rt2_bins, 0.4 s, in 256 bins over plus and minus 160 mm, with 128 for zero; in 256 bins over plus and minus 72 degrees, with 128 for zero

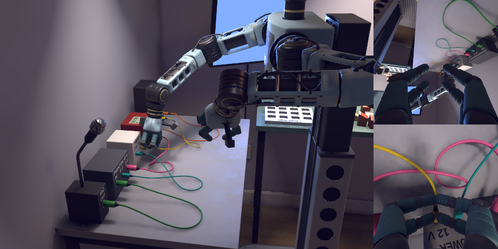R 530 -26 42, 14 20 -97, 7 98 21, 0, tips 19 -6 108, 19 6 108, -19 9 107, -19 -9 107. L 270 315 294, 17 -65 -74, 97 25 0, 25, tips 19 21 131, 19 -20 131, -19 -20 131, -19 21 131. Base. Camera 240 1222 717, 11 -91 -41, -99 -11 -2

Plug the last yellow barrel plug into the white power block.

0 133 128 128 128 128 128 255 128 128 128 128 128 128 128 128 128 128 128 128 128 128 128 128 128 128 196 128 128 128 128 128 128 128 128 128 128 128 128 128 128 128
